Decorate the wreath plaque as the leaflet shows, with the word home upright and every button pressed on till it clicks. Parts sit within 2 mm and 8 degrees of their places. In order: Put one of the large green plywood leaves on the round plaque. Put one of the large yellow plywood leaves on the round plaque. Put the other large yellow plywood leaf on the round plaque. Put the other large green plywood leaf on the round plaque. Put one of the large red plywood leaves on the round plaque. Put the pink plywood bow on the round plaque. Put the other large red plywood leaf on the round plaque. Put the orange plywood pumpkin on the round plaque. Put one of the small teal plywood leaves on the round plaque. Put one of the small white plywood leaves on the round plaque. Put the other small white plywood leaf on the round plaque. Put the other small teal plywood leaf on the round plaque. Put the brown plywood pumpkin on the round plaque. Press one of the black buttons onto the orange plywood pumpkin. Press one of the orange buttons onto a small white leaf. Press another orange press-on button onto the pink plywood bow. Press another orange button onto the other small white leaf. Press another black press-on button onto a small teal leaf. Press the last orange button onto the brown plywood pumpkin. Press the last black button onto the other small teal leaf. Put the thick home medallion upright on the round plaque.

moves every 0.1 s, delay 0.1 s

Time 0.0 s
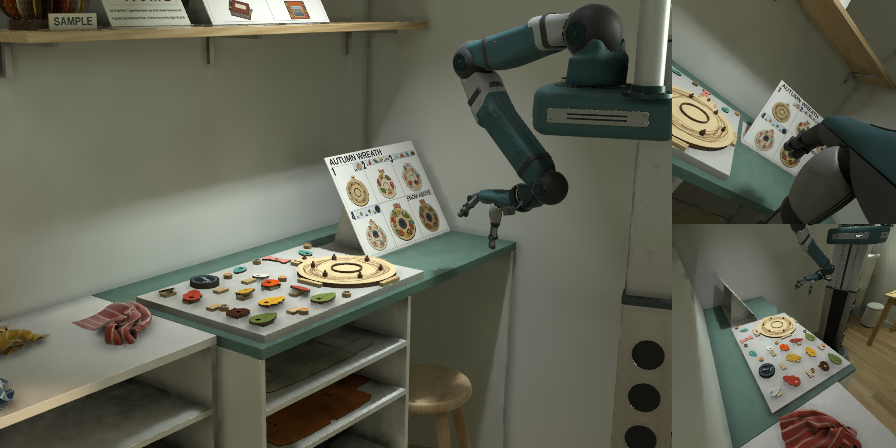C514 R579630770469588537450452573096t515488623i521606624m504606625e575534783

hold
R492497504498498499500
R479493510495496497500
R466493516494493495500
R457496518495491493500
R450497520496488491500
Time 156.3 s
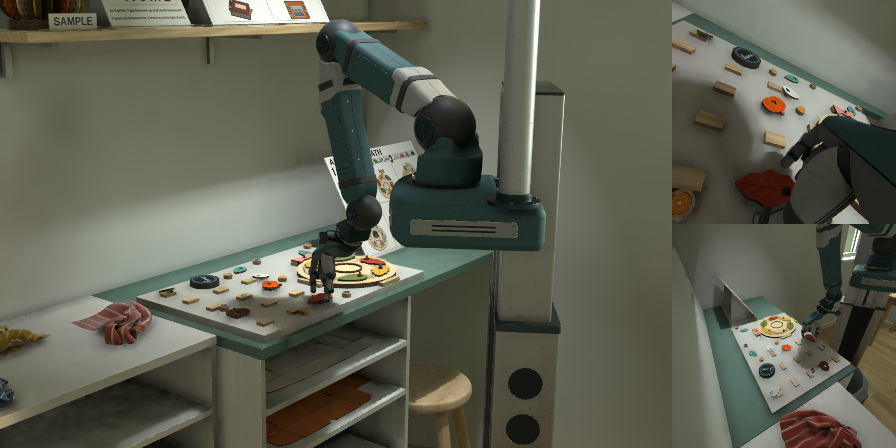C514 R487659736485599492455500589034t515513625i515581625m506543574e498521732

R500504500
hold
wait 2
Rt500506500i500495500
hold
Ri500495500
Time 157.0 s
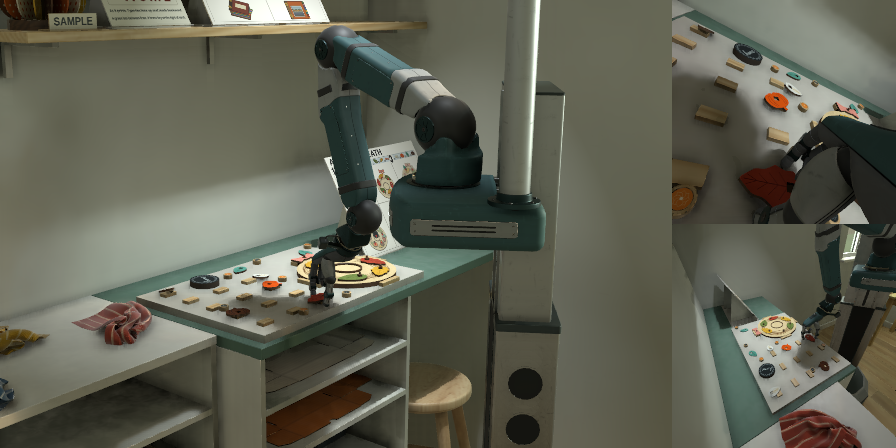C514 R487661736485599492455500589032t515514625i515580625m506543574e497524733

Rt500504500i500495500
Rt500504500i500495500
Rt500499500i501500500
Rt500503499i501497500m500500499
Rm500500497
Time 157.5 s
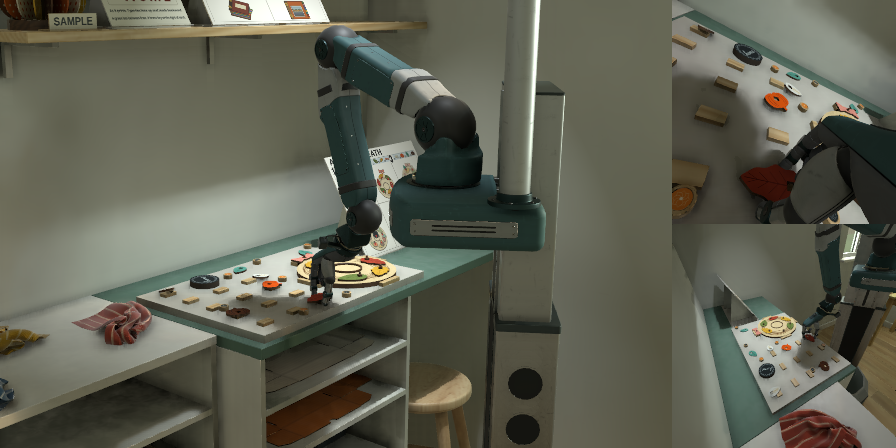C514 R487661736485599492455500589025t515519625i515574625m506543574e497524733

R500499500t500505499
R500497500i500496500m500500497
R500494500m500500497
R500490500i500496499
R501488500m500501498
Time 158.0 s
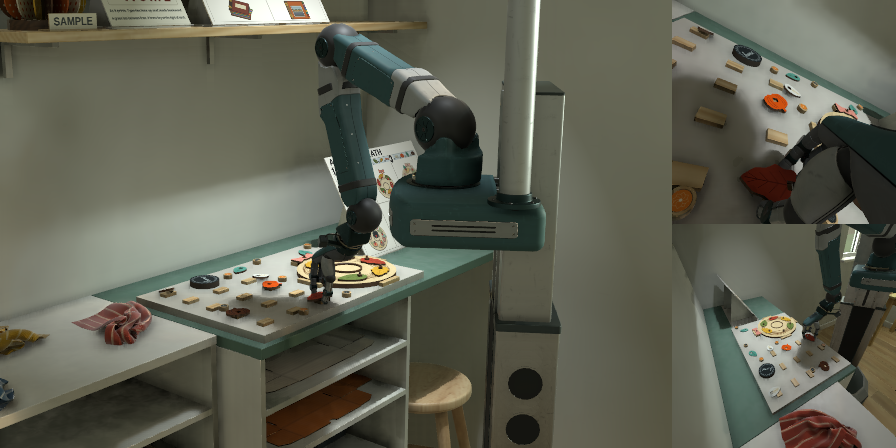C514 R487660736485599492455500589023t515520624i515574626m506543570e497523732

R500487500
R500490499
hold
hold
hold
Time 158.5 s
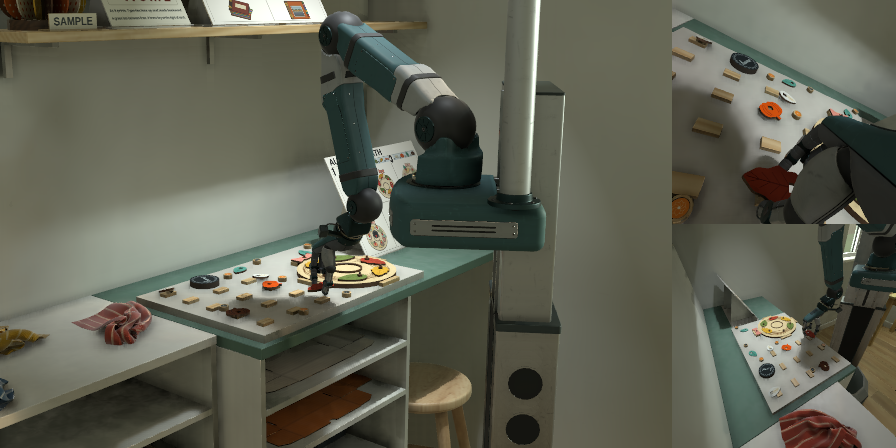C514 R487655736485599492455500589024t515520624i515574625m506544568e499517730

R496500495500498500500
R490501488500495500500
R480502477500490500500
R473503467500487500500
R468503461500484500500
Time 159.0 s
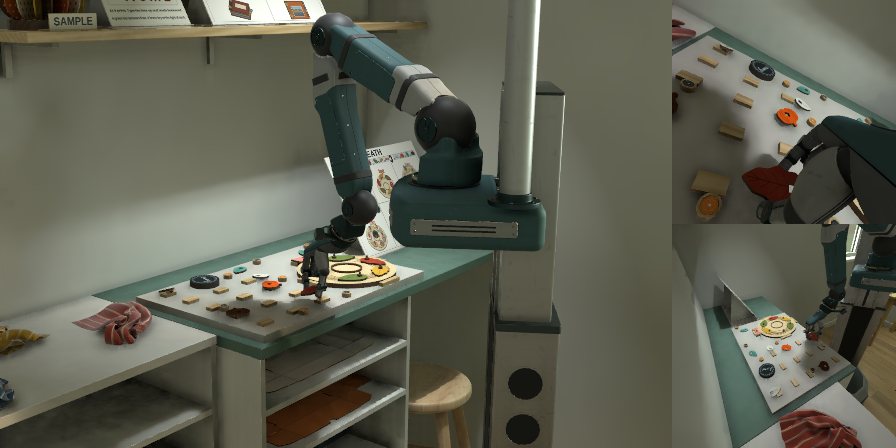C514 R482655729486599491446500584024t515520624i515574625m506544568e495518727

R466504459500483500500
R465504458499483500500
R465503458499483501500
R467504460500485501500
R472505464499487501500
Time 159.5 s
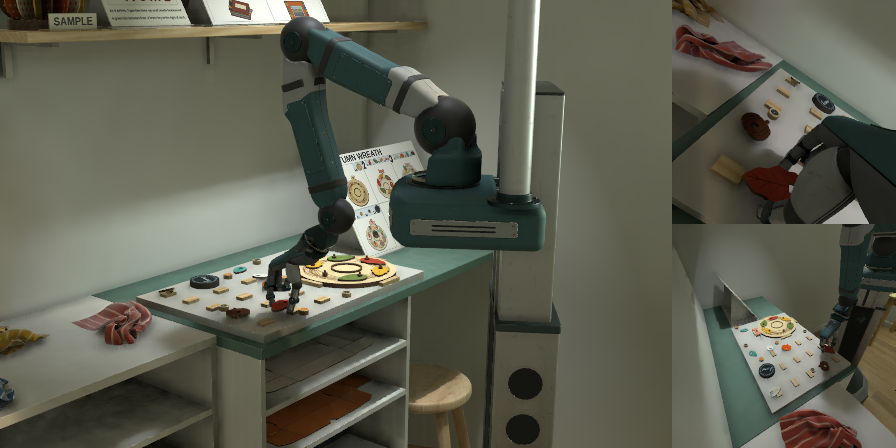C514 R465657708489599487424500565024t515520624i515574625m506544568e480519709

R481507477499492500500t501504500i500496500
R491507489500496500500
R497506496
R500504498
R500502499
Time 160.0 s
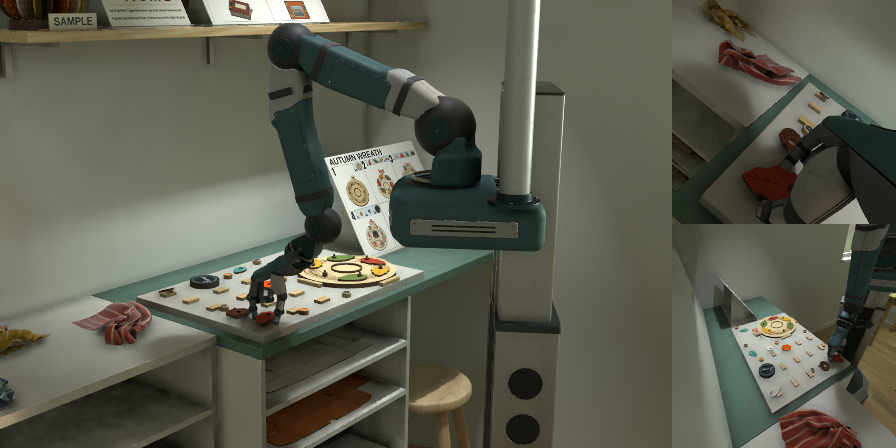C514 R459660700490598485417500556024t516520624i515574626m506544568e474522700

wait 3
Rt500502500i500498500
Rt500499500i500499500
Rt500498500i500502500
Rt500496500i500504500
Rt500494500i500507500m500500502
Ri500505500m500500504
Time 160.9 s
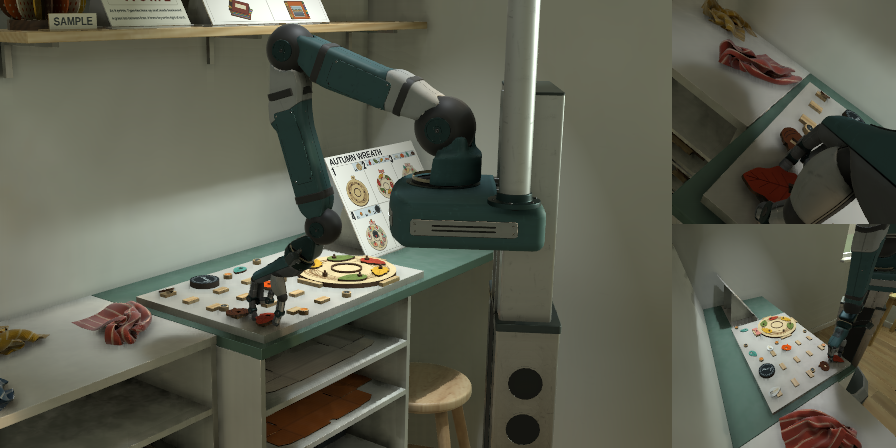C514 R459661700490598485417500556026t516519625i515575626m506544568e474523700

Rt500497500m500499504
Rm500500503
Ri501500500m500500502
hold
Rm500500501
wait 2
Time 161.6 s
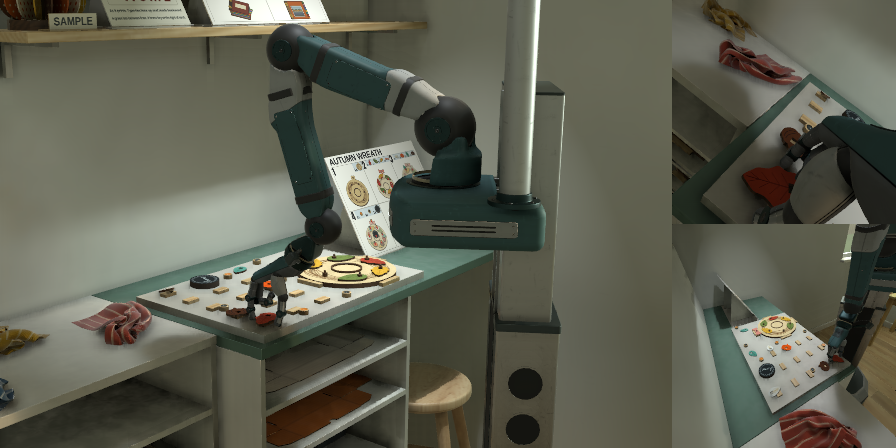C514 R459661700490598485417500556034t515513625i516580626m506544574e474523700

R500493500501498500500
R500488499504495499500
R500489498509486497500
R499495498515478495500
R498499498519473495500
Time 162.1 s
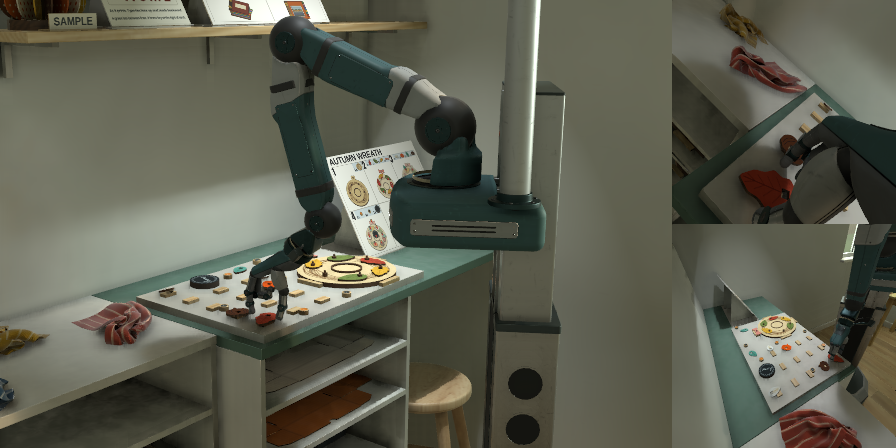C514 R459657700494600494410497544034t515513625i516580626m506544574e476519699

R499500497520471495500
R500501496521471495500
R500502496520472495500
R500506498515479496500
R500510499510487498500
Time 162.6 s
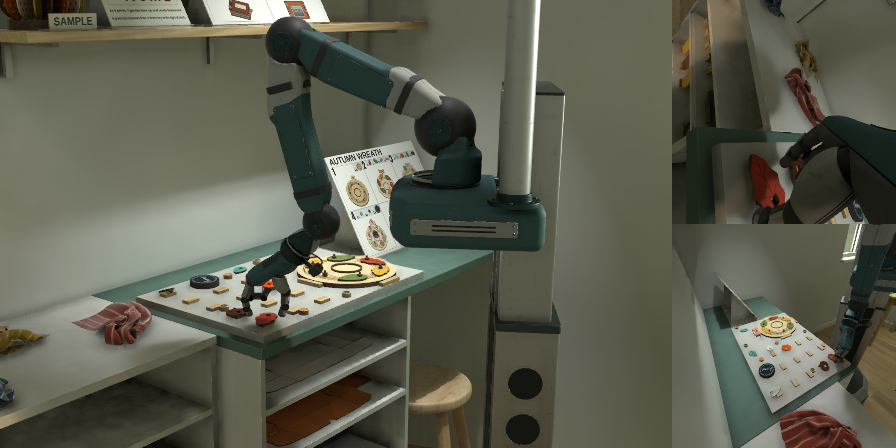C514 R459658700497596528400498495034t515513625i516580626m506544574e474519695

R500510499505493499500
R500506499
R500503499500500500500
R501501500
hold
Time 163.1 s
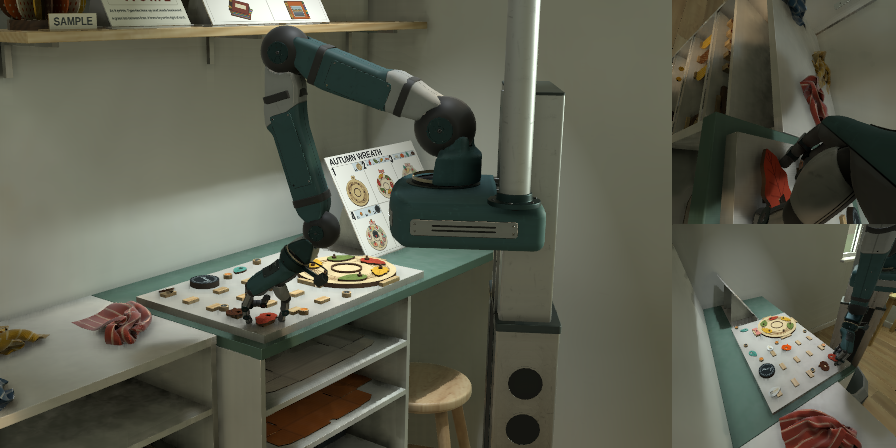C514 R459661699495594534401500486034t515513625i515580626m506544574e472524694

hold
Rt500505500i500495500
hold
Rt500505500
Rt500504500i500494500
Rt500504500
Rt500504500i500494500
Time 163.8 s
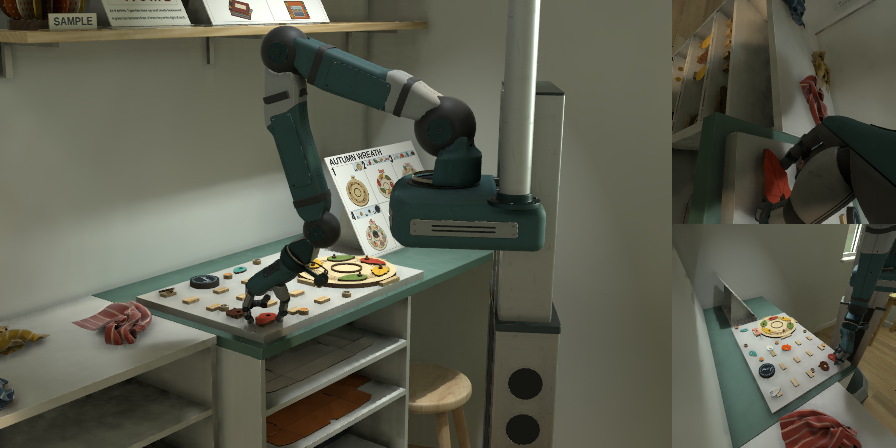C514 R459661700495594534401500486027t516519625i515577626m506544574e472524694

Rt499500500i500498500
Rt500503499i501494499m500500499
Rm500500497
Rt500505499i500493499
Ri500494499m500500497
Rm500500497
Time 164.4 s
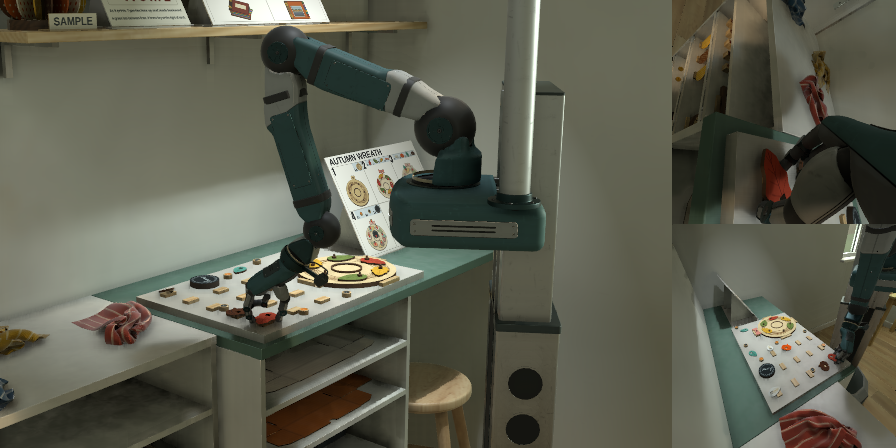C514 R459661700495594534401500486024t515520624i515574626m506544572e472524694

hold
R500500500499501500500
R499500501497504500500
R499500501493508500500
R499500502491512500500
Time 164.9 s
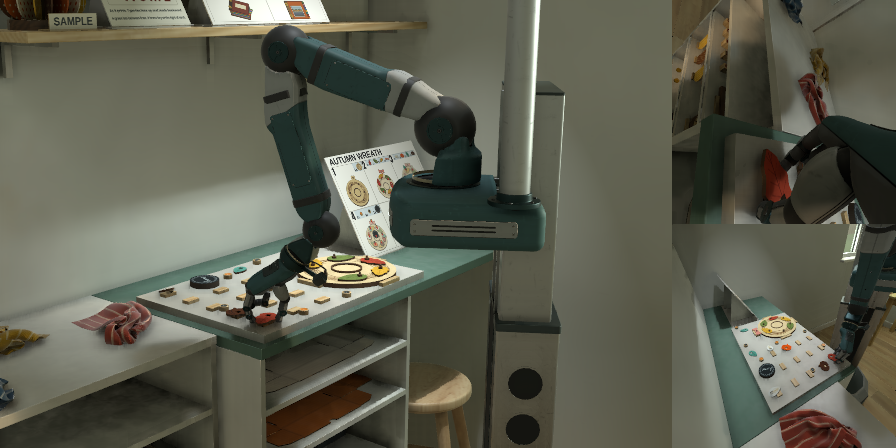C514 R459661700497595531401500490024t515520624i515573625m506544569e472523695

R500500502489514500500
R500500502488517500500
R500500502486519501500
R500500503486521503500
R500500504486522504500
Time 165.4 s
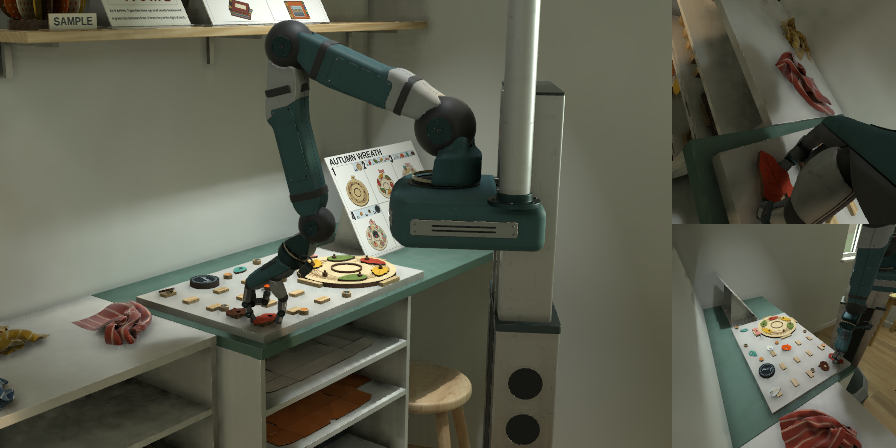C514 R459661699502600510402500519024t515520624i515573625m506544569e474521696

R501500503485523506500
R502500502485524507500
R502501502486524508500
R502501503487523510500
R503501502488521511500
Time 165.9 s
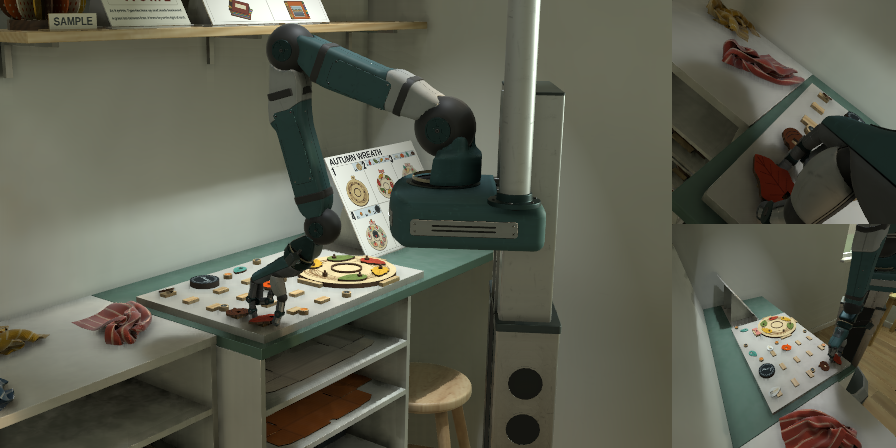C514 R459661700489598484419500558024t515520624i515573625m506544569e474523700

R504501501488520511500t502505500
R504502501489518512500
R503502501490516512500
R503502501492514512500
R502502501493512512500
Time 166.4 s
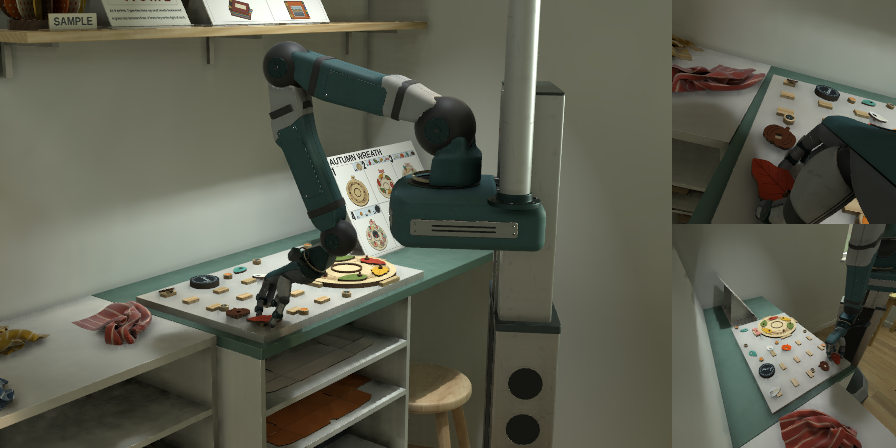C514 R459661700462588473442500581024t516520625i515573625m506544569e472531703

R502502500494510511500
R502502500494509511500
R502502500495507509500
R501502500497505508500
R501500500498503505500
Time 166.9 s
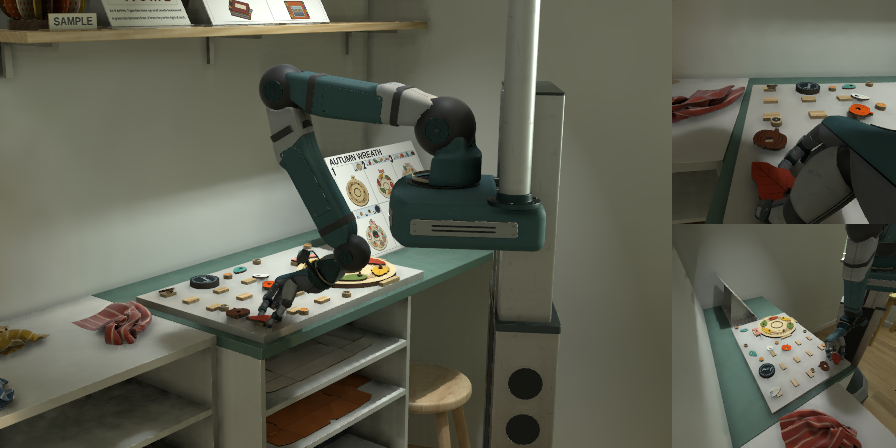C514 R460661700442576471456500590023t516520625i515573625m506544569e470543705

R501497500
R500492500
R500488500t499505499i500496500
R500487500
R500488500
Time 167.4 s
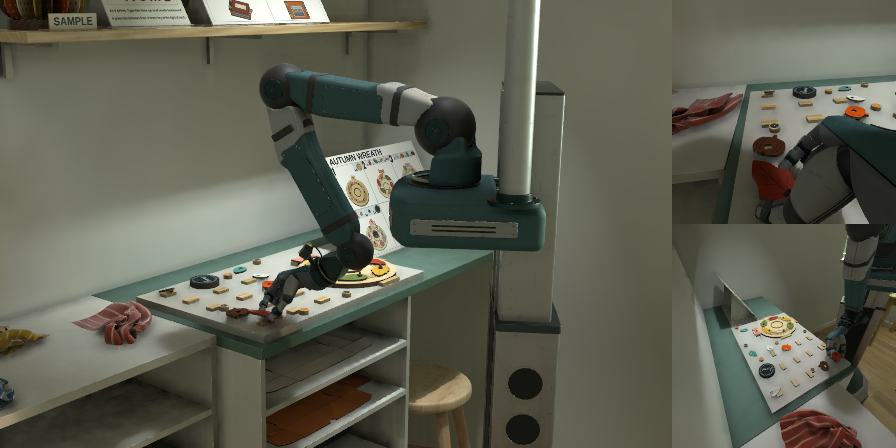C514 R460658700439574471458500591023t516520625i515573626m506544569e470542705

R500493500
hold
hold
R502500507500502500500
R506499516500505499500
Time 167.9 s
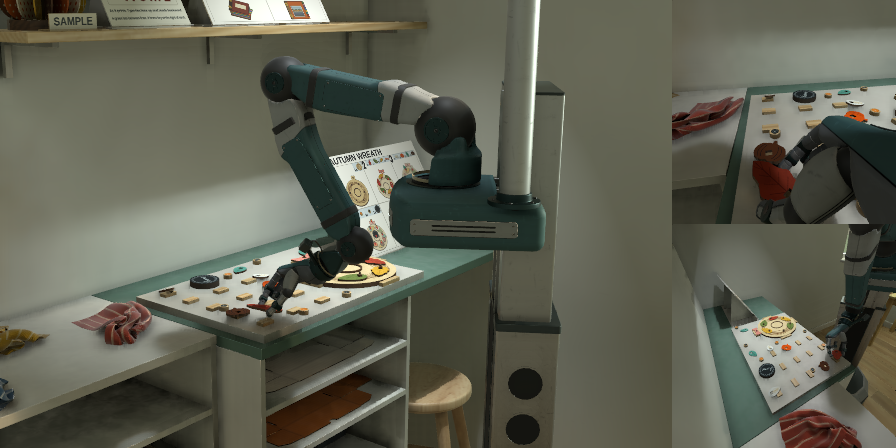C514 R460655700439574472458500591023t515520625i514574626m506544568e471539705

R511498530499510499500
R515498541499514498500
R518497548499516498500
R519497551499516498500
R520497553498517498500
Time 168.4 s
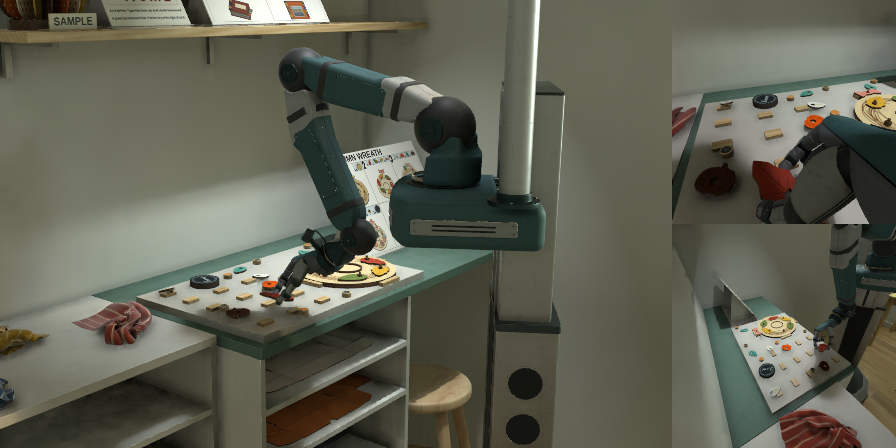C514 R466654719436575484478503598023t515520625i514574626m506544568e479535718

R520497554498516498500
R521497554498515498500
R522497554498515498500
R521497554498514498500
R522497555498513498500
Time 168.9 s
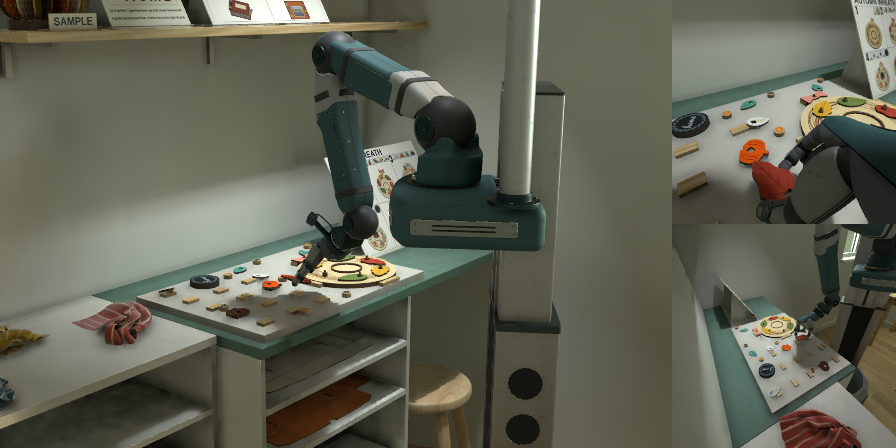C514 R475653747436577498506507600023t515521624i514574626m506544568e495527733

R522497555498512498500
R522497553498512498500
R520500548498510499500
R517502540499508499500
R511505524
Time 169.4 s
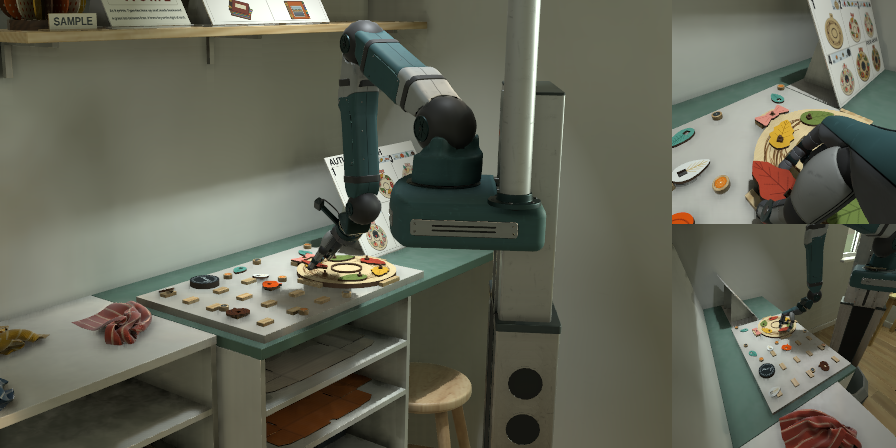C514 R484652774439579508526510596023t515521624i514573626m506544568e510522741

R506506509500502499500
hold
R501502500
hold
hold
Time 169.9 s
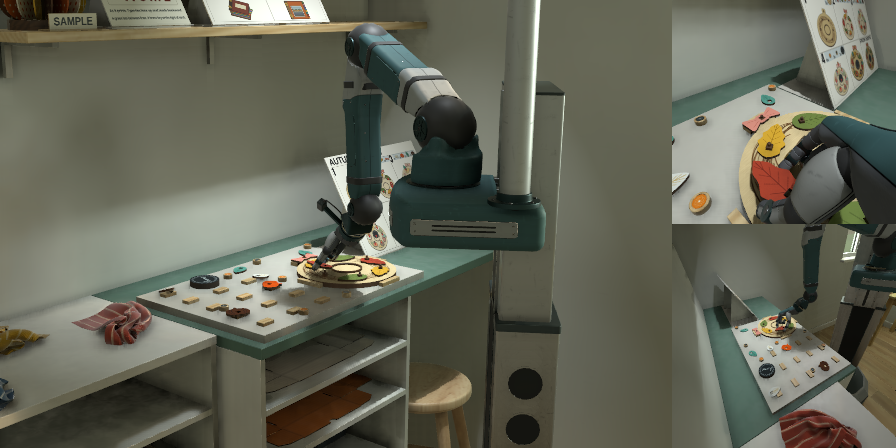C514 R486654778440579509528511595023t515520624i514574626m506544568e513523743

R500502499501500500500
R501504499502500501500
R501505499
R500504500501500500500
R500503500
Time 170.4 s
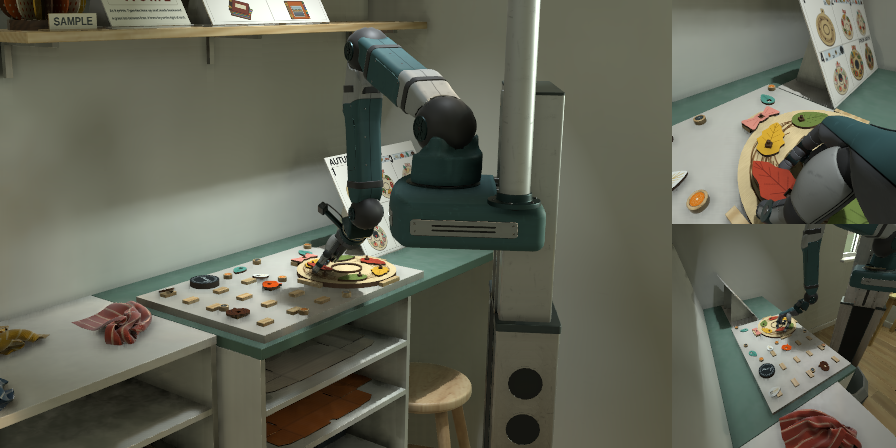C514 R486656778439578511528509595023t515520624i514574626m506544568e513525744

R500502500
hold
R499501501
R499503501t499504499i501494499
R500504500
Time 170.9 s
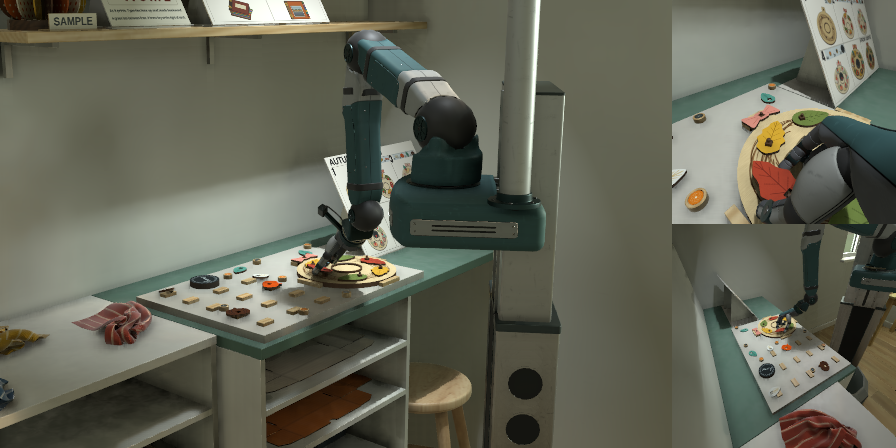C514 R486657778439578511528509596023t515520624i514574626m506544568e513527744

hold
hold
hold
Rt500502500i500498500
Rt500500501i499500500
Rt500498500i500502500
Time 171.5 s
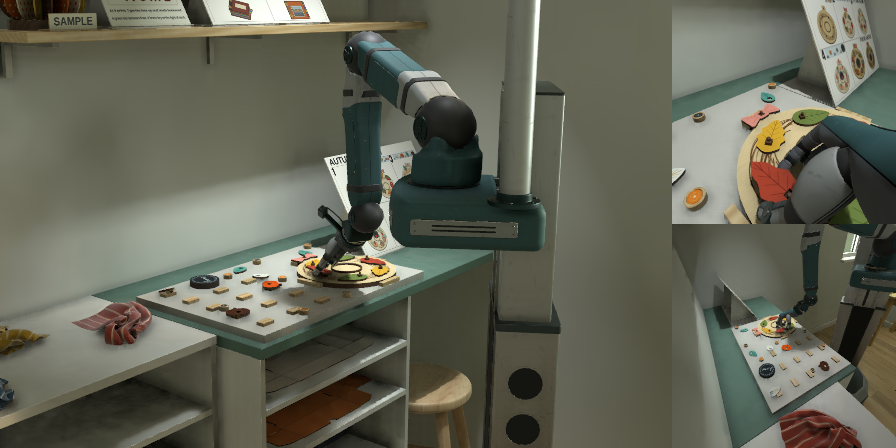C514 R486658778439578511528508596024t514520624i515573626m506544568e512528744

Rt500496500i500505500
Rt500493500i500509500m500500501
Rt501495500i500509500m500500503
Rt501498500i499508500m500500504
Ri499506500m500500504
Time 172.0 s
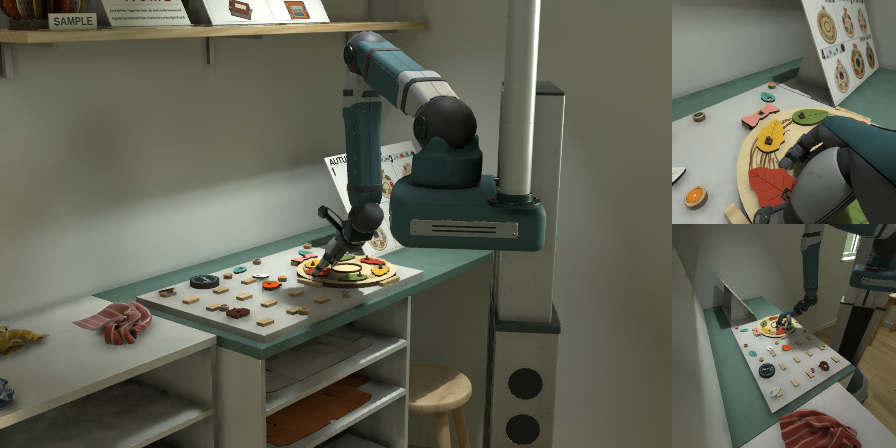C514 R486658778439579511528509596033t514513625i516578626m506544570e512528744

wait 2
Ri498504499m500500501
R499501500
hold
R500497500t500496500i499508500
R500490500i499508500
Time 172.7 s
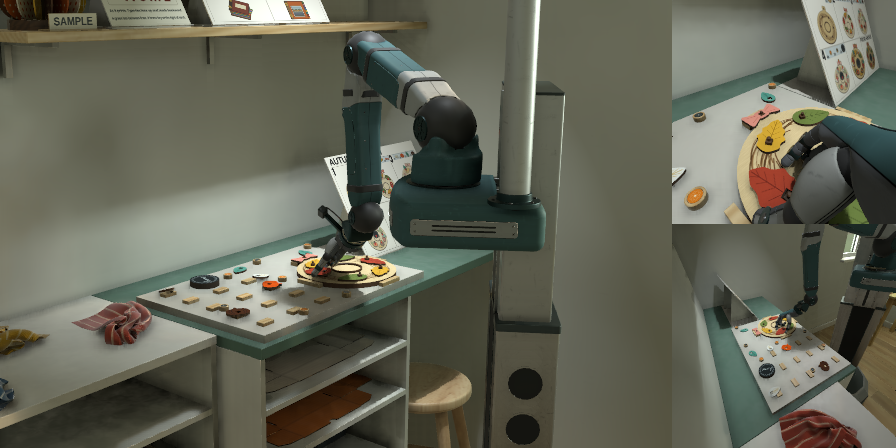C514 R486657778439578511528508596035t515513625i515582625m506544574e512528744

R499484500i500504500
R499482500i501497501
R500486500
R500493500i501497500
hold
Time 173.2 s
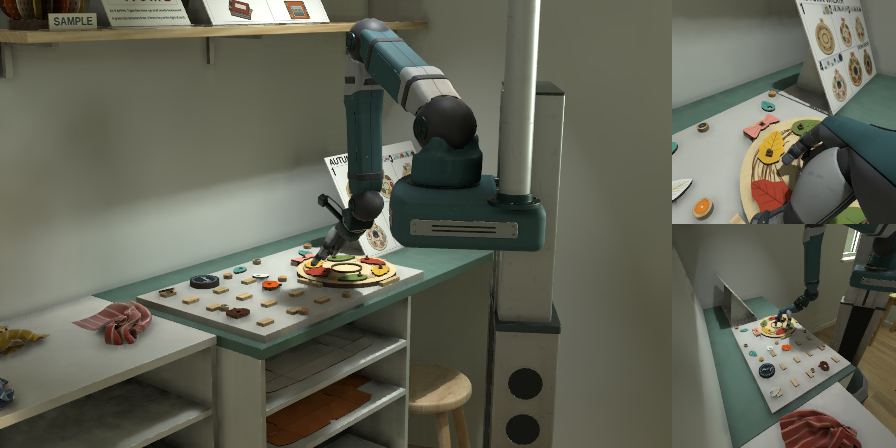C514 R486650778439579511528509596041t515509625i515586626m506544574e514521742

Ri500499500
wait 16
Rt505502500i500504500m500500501
Rt530518499i502518497m499499515
Rt551542486i506537488m497529545
Rt548563468i508546478m497582543
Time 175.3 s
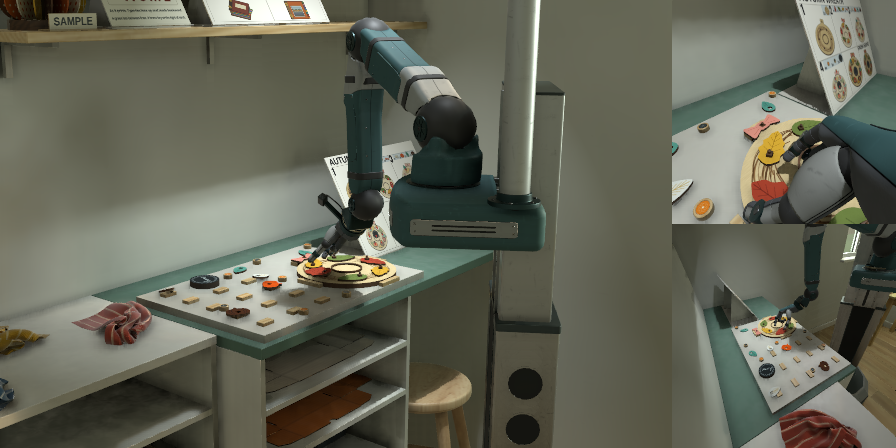C514 R486650778439579511528509596036t535518625i516597624m506542585e514520742

Rt518571455i509534480m499601512
Rt488557462m501574485
Rt482533477i503509491
Rt492510492i500502499m501506495
Rt498494505i494480516m499480512
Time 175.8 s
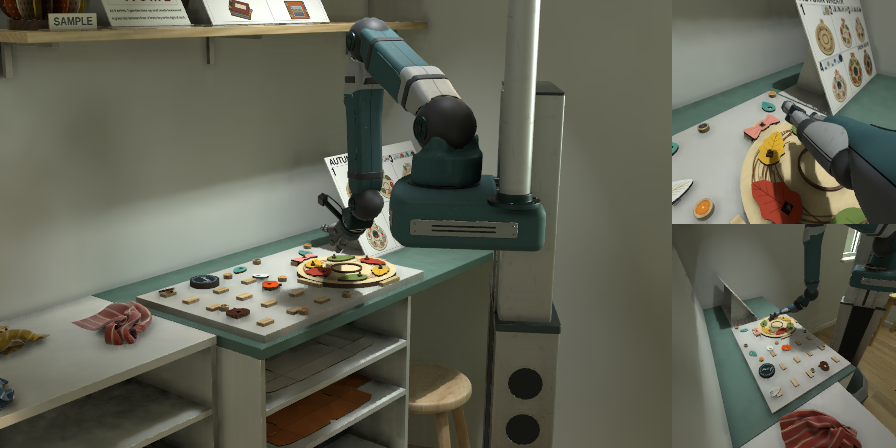C514 R486650778439578511528509596026t559603574i526640600m504647608e514520742

Rt495479513i491445529m499433515
Rt484466513i492419521m501405482
Rt472457503i498431506m503425456
Rt470461495i501461497m502467458
Rt480477495i501487497
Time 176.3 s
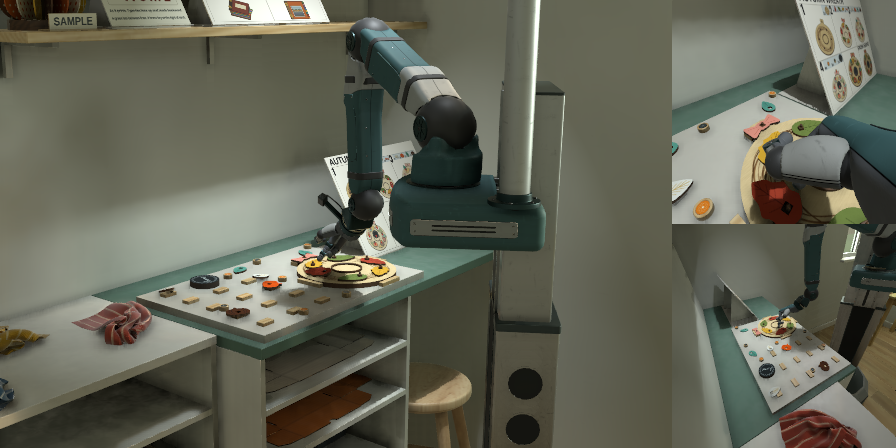C514 R486650778439579511528509596000t543570587i516562628m505550598e514520742

Rt489489497i500497499m500498493
Rm500499495
R499499500500498498500t497498497
R497498500501495495500
R494497499502488489500
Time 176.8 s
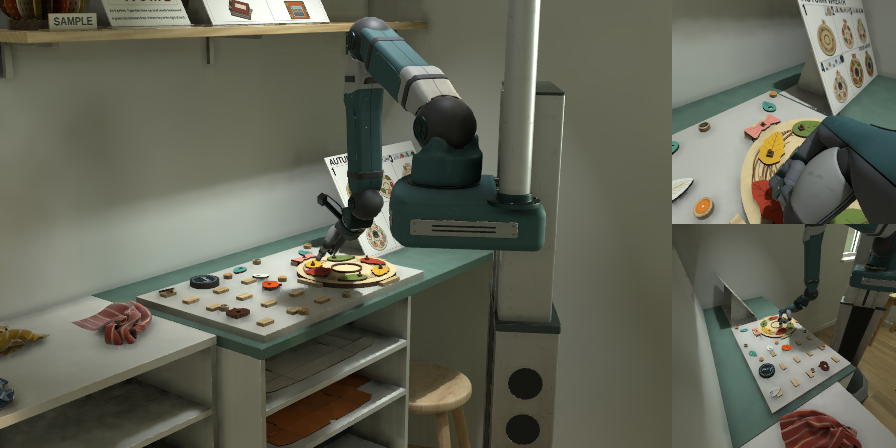C514 R486650778440580510526508596000t521545581i517548625m506543575e514520742

R490496498503481483500t500500499
R488496497504476479500
R487496496504473478500
R486495496504472478500
R486495496504472479500
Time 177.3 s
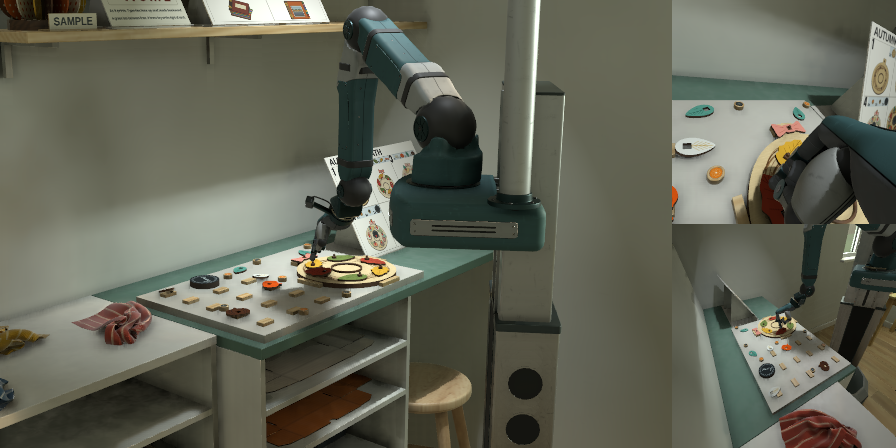C514 R482649776468595498489498599000t521544580i517548625m506543575e512514737

R488497496503476482500
R491498497502483488500
R495499498501490493500
hold
R499500499
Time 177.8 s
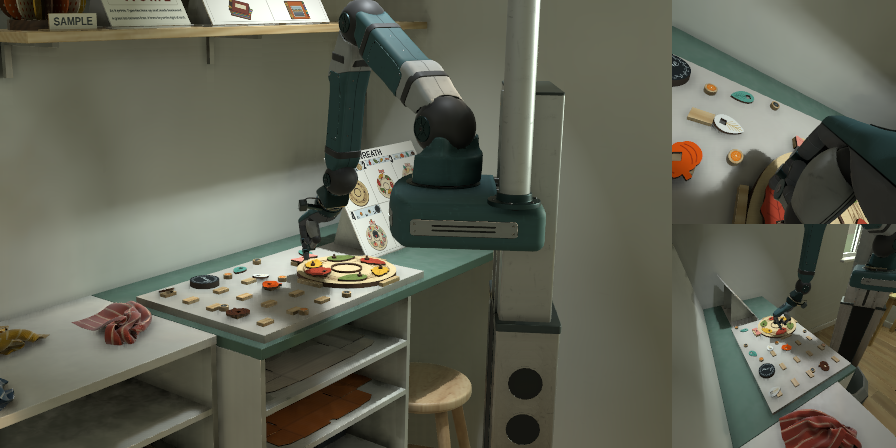C514 R479648775492600497457500591000t521544580i517548625m506543575e510511733

hold
hold
R499508500
R499516499
R499521499
R500520500
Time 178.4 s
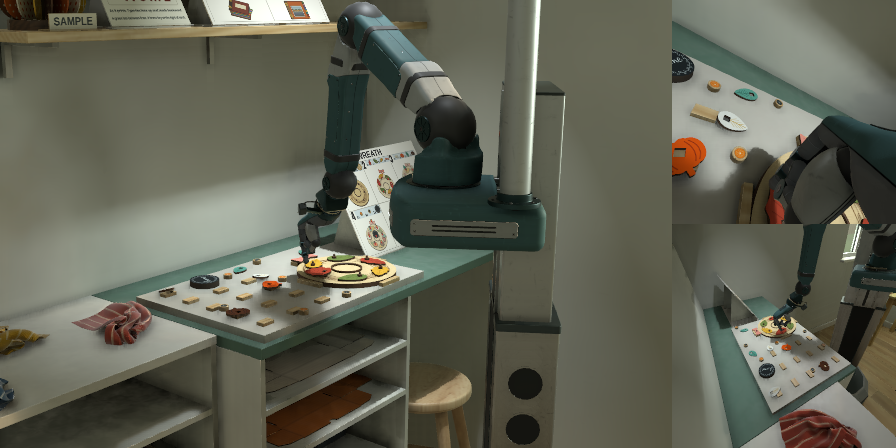C514 R478651774492600496457500591000t521544580i517548625m506543575e509513735

R500515500
R500509500
R501504501
R502501502
R503500503500501500500
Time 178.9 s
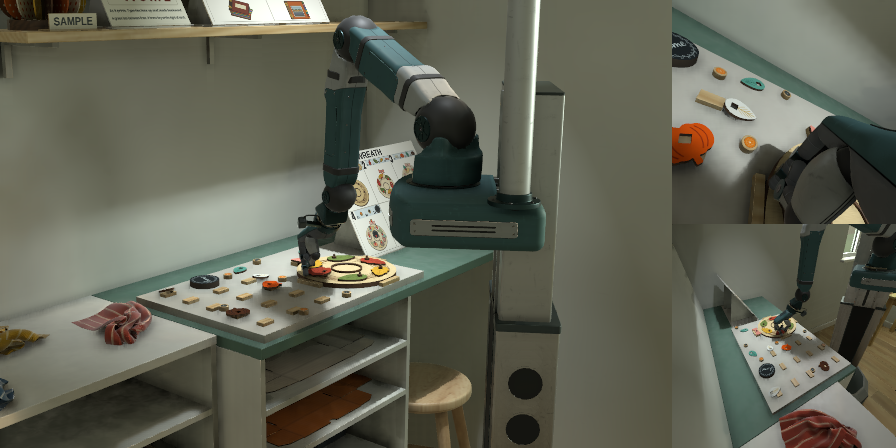C514 R478658774492600496458500591000t521544580i517548625m506543575e507519737

R503500504
R503500503500501500500
R502499502
R500498500
R498496499
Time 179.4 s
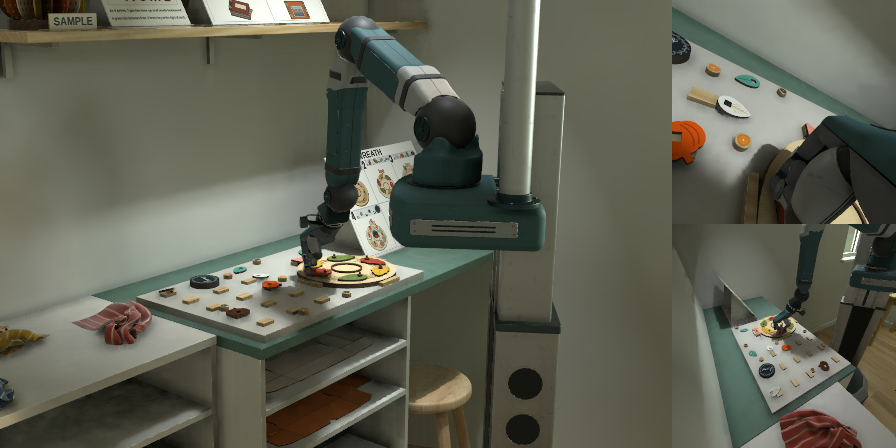C514 R480658776492600496459500591000t521544580i517548625m506543575e508519738

R499490498
R500483499
R500478499
R499478500
R499486500
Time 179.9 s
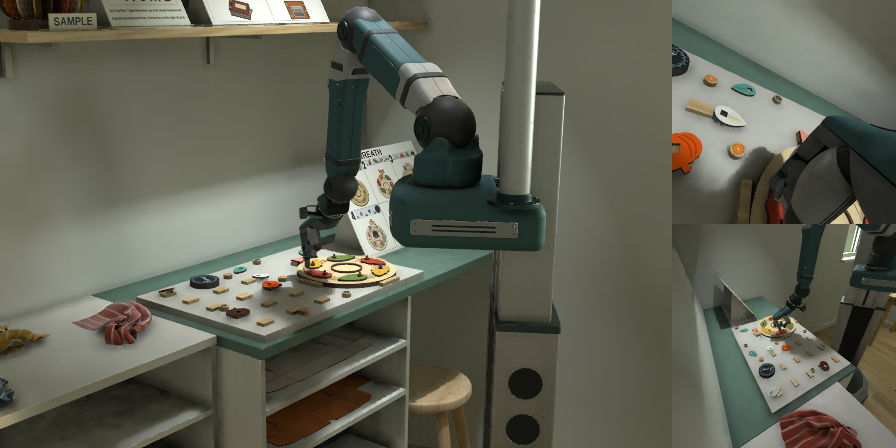C514 R479652775492600496459500591000t521544580i517548625m506543575e509514735

R500495500
hold
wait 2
Rt500500508i499508502
Rt498491529i497527504
Rt496467542i498545502
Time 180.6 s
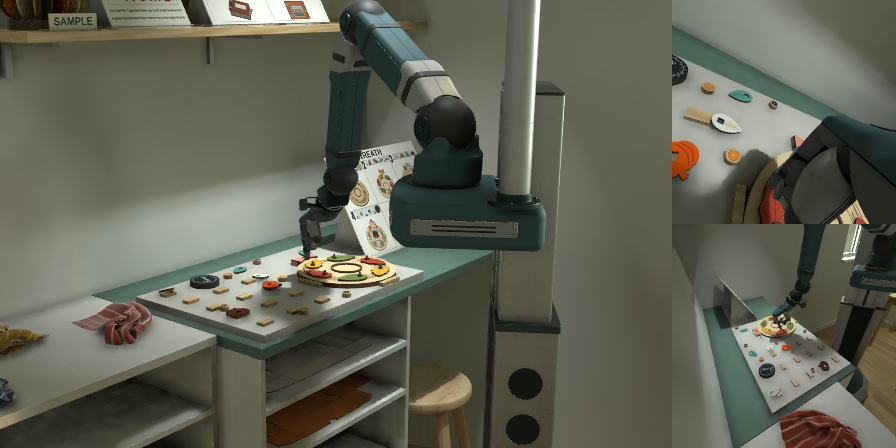C514 R479648775492600496459500591000t521544582i517550625m506543575e510511734

Rt495449533i499542498
Rt497456514i501531495
Rt498473499
hold
hold
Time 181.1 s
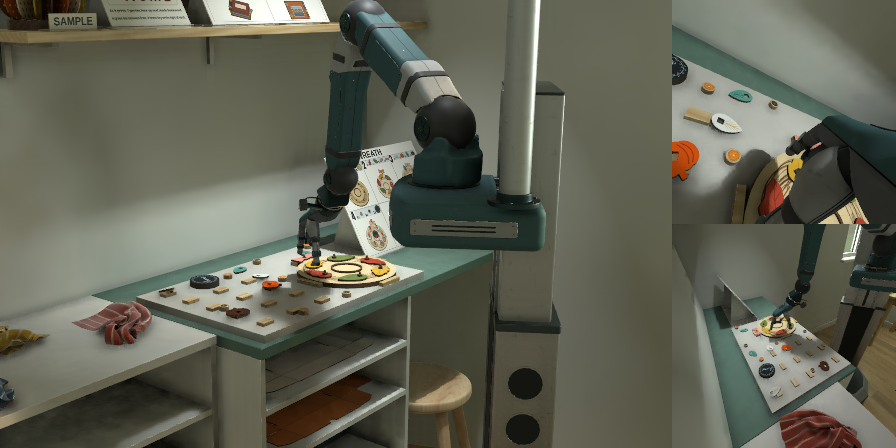C514 R479648775492600496459500591066t516493624i516604624m506543575e510511734

hold
R499495500497503501500t500516501i499489501
R498491499493507502500
R495493498486517505500t500514501i500487501
R492498497478527507500t500512500i500487500
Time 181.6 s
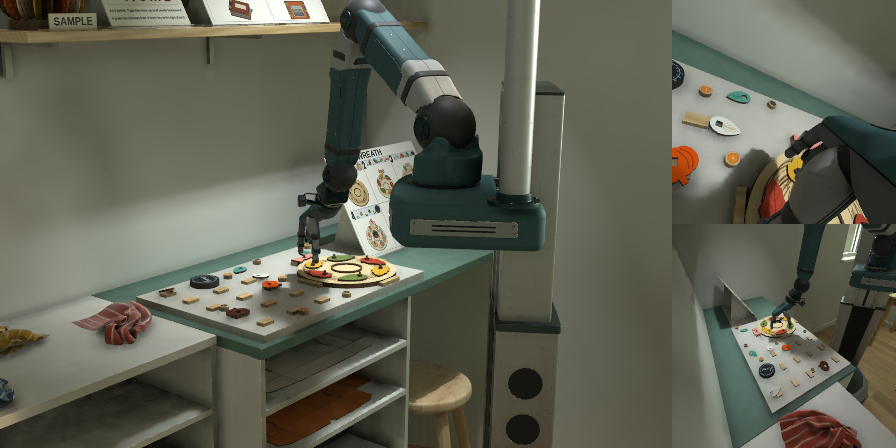C514 R479646775490599492463504593054t515501624i515596625m506543575e511509732

R490500497474534506500t500507500i500487500
R490501496473537504500t500506500i500490500
R490501494474539502500t500504500
R490501493476541499500
R489501493477541495500t500503500
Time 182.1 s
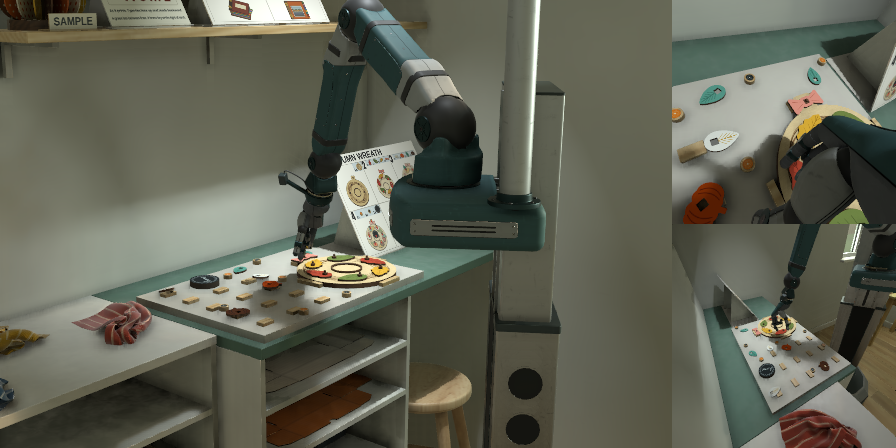C514 R473646771468587463518544588034t515512624i515579625m506543575e509509732

R488501492479541492500t500504499i500493499m500500499
R487500491481541489500t500501500i500499500
R487500490483541485500i500501500
R486499490485541481500
R484499490488540478500m500500501
